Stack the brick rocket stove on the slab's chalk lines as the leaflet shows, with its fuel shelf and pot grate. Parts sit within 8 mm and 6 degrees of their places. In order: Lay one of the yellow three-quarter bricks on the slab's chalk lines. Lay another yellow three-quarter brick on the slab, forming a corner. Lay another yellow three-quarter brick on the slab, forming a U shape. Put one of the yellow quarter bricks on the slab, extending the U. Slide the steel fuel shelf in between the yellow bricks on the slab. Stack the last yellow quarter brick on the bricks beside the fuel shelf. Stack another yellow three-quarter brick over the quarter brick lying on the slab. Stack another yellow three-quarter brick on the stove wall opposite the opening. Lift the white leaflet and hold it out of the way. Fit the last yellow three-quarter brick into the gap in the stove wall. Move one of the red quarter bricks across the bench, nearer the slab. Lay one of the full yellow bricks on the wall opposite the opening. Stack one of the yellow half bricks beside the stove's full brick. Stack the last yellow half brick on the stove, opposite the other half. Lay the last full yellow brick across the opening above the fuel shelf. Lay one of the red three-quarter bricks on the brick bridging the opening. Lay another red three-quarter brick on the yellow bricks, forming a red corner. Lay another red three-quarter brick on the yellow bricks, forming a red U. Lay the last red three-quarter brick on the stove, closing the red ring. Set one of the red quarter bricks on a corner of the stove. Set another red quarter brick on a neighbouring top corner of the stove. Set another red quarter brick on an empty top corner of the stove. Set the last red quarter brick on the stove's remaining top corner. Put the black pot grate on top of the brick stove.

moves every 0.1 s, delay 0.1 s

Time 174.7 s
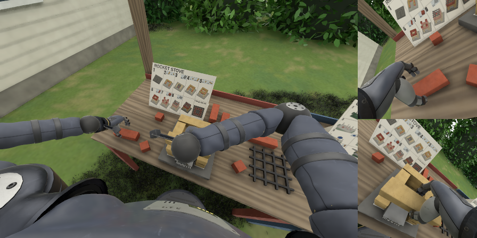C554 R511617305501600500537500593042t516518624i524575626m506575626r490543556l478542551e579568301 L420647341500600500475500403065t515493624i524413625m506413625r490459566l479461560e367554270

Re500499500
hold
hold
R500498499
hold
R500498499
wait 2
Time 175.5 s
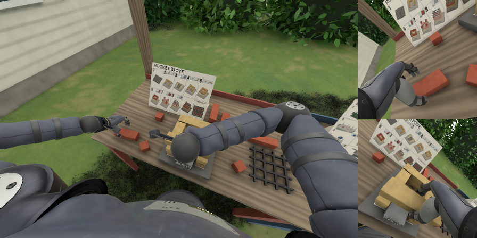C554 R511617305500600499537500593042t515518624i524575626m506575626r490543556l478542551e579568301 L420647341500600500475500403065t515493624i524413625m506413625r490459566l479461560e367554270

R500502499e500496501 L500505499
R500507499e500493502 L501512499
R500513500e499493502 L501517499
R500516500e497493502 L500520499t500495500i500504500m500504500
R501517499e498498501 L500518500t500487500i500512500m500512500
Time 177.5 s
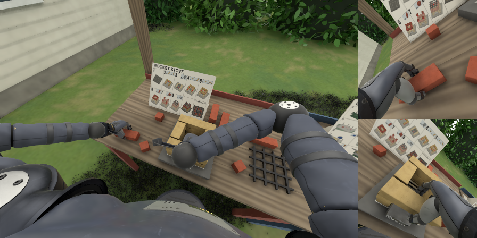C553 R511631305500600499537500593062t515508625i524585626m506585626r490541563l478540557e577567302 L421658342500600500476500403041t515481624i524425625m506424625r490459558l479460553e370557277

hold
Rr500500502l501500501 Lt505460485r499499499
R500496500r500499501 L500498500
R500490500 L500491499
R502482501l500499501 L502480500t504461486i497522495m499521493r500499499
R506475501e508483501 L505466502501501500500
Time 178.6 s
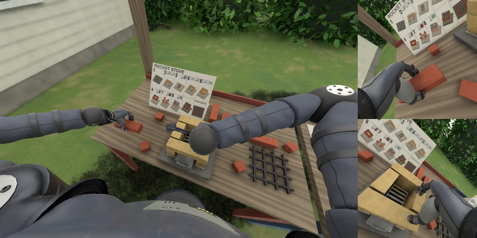C554 R526615310501600500540500592065t515507625i524587626m506587626r490540566l478539560e591551299 L433634343500600500472500404042t515481624i525425626m507425625r490457556l478459551e368553272

R566497514500505500500e561489455 L558466502499505500500t503465489i497519495m499518494e518496541
R567502510500505500500e558497448 L559464502501505500500e522492544
R567506507500504500500e552504443 L558467497500506500500e525492544
R567510502500504500500e545506440 L557470494500506500500e528493545
R566512499500505500500e537506438 L558474490500506500500e535492545
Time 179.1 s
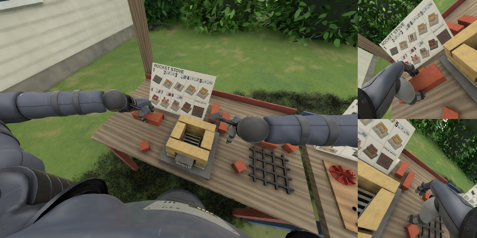C554 R562616316500600499547501588065t515507625i524587626m506587626r490540566l478539560e622547273 L464616343500600499462499408042t515482624i524425626m506425626r490457556l478459551e377552292

R566513495500505500500e529505438 L559480486500506500500t503464488i498520495m499519493e540494544
R566515491501505499500e523504438 L560486482500506500500e547496543
R565516488501505499500 L560492477500506499500e550498539
R564517484500505500500 L559497473500507499500e555501535
R562517480500505500500 L557499469500507500500t503463487e558503532
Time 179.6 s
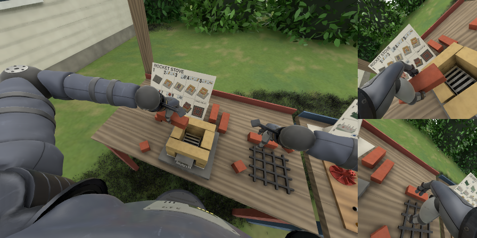C554 R598624312500600499555501583065t515507625i524587626m506587626r490540566l479539560e637550239 L497609333500600499451499413042t515482624i523425626m506425625r490457556l478459551e401549316

R561517476500505500500 L554500465500507500500e562504525
R559518473500504500500 L552502461500506499500e564505519
R557518470501504499500 L550504458500506499500e564506514
R555519467501505499500 L546505455500507500500e564508508
R554519465500505500500 L543507453500506500500e564512502
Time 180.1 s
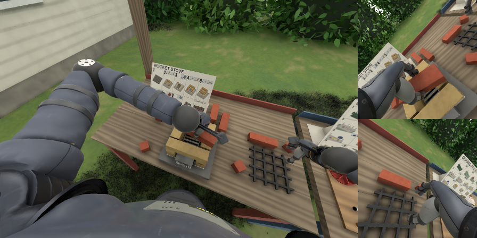C554 R631634297500600499562500578065t515507625i524587626m506587626r490540566l478539560e638552209 L526611313499600499441499419042t515482624i523425626m506425625r490457556l478459551e435552329

R549518467500504500500 L538507456500505499500e560511496
R540515470500503500500 L531508462500505499500e549509493
R530511476500502499500 L522506471500504500500
R519507484500502499500 L513503481
R509504492 L506501490500501500500
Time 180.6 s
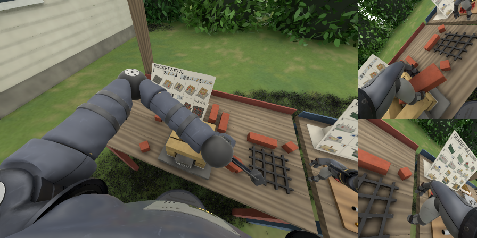C553 R654644281500600499567501575065t515507625i524587626m506587626r490540566l478539560e633552195 L543616292499600500434499425042t515482624i523425626m506425625r490457556l478459551e464558327

L502499496
hold
R499499500
hold
hold
hold
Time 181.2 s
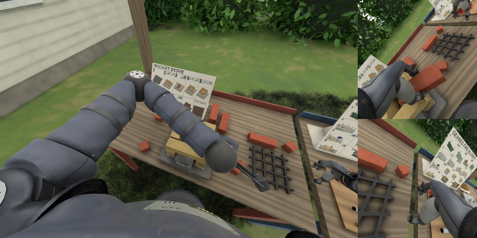C554 R655644280500600499567501574065t515507625i524587626m506587626r490540566l479539560e634552194 L544616290499600500434499425042t515482624i523425626m506425625r490457556l478459551e468559326

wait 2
B500500504
B500500516
B500500534
R498499501 B500500550
R498499502 B500500560
R498499502 L498498501 B500500564
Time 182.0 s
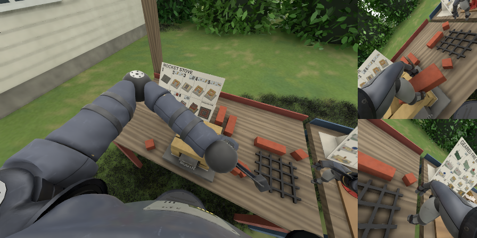C553 R655644280500600499567500574065t515507625i524587626m506587626r490540566l478539560e633552195 L544616291499600500434499425042t515482624i523425626m506425625r490457556l478459551e468559327

B500500564
L499498499 B500500558
R500499499 B500500548
B500500533
R500500498 L501498499 B500500516
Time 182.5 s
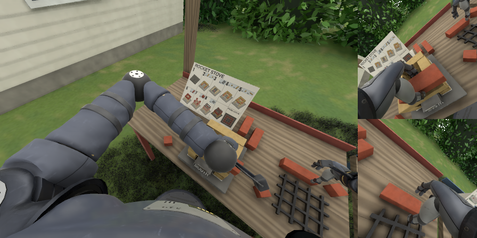C554 R655644280500600499567501574065t515507625i524587626m506587626r490540566l478539560e634552197 L544616291499600500434499425042t515482624i523425626m506425625r490457556l478459551e466559326

R501500497
hold
hold
hold
hold
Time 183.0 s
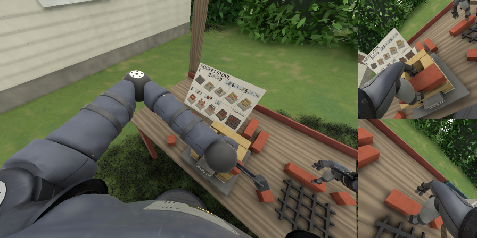C553 R655644280500600499567501574065t515507625i524587626m506587626r490540566l479539560e633552195 L544616291499600500434499425042t515482624i523425626m506425625r490457556l478459551e468559327

hold
Lt502463487i499520495
hold
hold
hold
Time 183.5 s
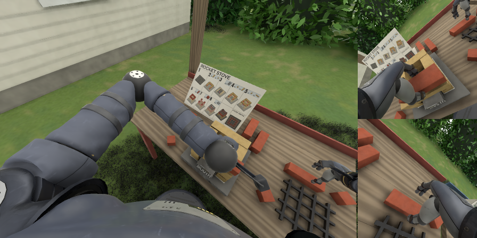C553 R655644280500600499567501574065t515507625i524587626m506587626r490540566l479539560e633552194 L544616291499600500434499425042t514482624i524425626m506425625r490457556l478459551e468559326

hold
B500500498
Lt503464488i498519495 B500500488
B500500472
R501500498 B500500455
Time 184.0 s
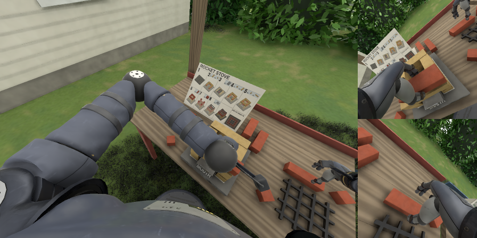C554 R655644280500600499567501574065t515507625i524587626m506587626r490540566l479539560e634552194 L544616291499600500434499425042t514482624i525425626m506425625r490457556l478459551e468559326

R501500497 L502498498 B500500443
B500500436
L500498498 B500500435
Lt505464488 B500500438
R499499500 B500500447
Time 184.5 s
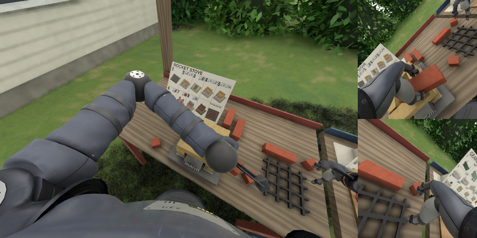C553 R655644280500600499567501574065t515507625i524587626m506587626r490540566l479539560e633552194 L544616290499600500434499425042t514482624i525425625m506425625r490457556l478459551e468559326

B500500460
B500500476
R499499501 L499498501 B500500491
R498499502 L498498502
hold
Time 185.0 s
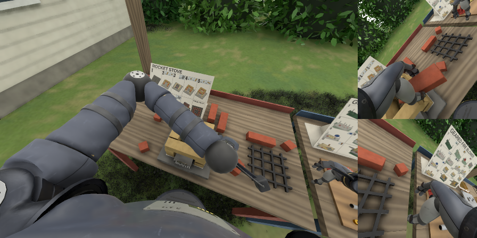C553 R655644280500600499567500574065t515507625i524587626m506587626r490540566l479539560e633552194 L544616290499600500434499425042t515482624i525425625m506425625r490457556l478459551e468559327

hold
hold
hold
hold
hold
